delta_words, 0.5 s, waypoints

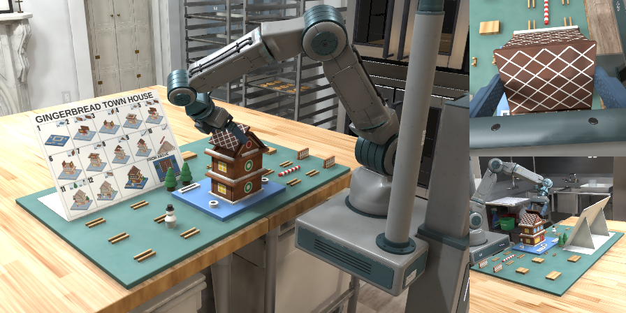R -17 426 1228, 49 70 51, 72 0 -69, 104. Base. Camera 1547, 0 37 93, 100 0 0

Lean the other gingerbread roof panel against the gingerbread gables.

R down 8 tipaway 0 close 2 B500500500
